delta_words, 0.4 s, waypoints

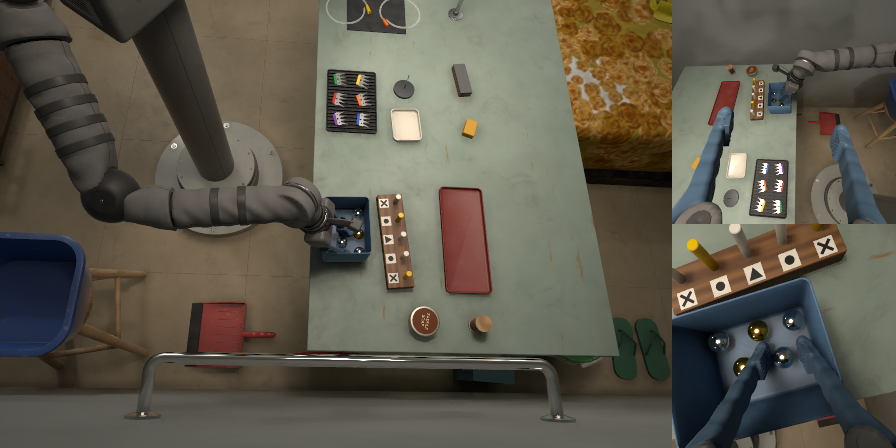R 100 1000 300, 46 89 -5, -10 0 -99, 33. L 36 565 646, 9 65 -76, -98 21 7, 124. Camera 1022, 8 94 33, 100 -8 0

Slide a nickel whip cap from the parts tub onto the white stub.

R down 1 tipaway 0 close 13 L right 0
